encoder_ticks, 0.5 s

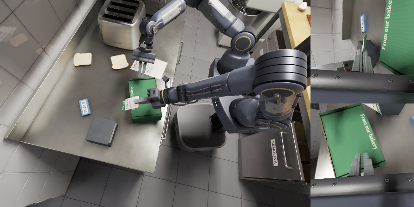R joints 32 62 60 81 138 -50 -56, 596 -73 143, 18 63 -76, 98 -18 8, 6. L joints -22 44 -10 112 27 -39 63, 615 90 162, 89 -5 -44, -44 2 -90, 0. Torso joints 577. Base. Camera 597 381 783, -9 -41 -91, -100 6 7
2413,2752,2731,2966,3620,1481,1413,6,1796,2551,1939,3317,2352,1602,2762,0,577,0,0,2048

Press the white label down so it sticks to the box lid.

2429,2797,2764,2904,3667,1426,1370,8,1594,2610,1950,3364,2651,1449,2728,0,577,0,0,2048
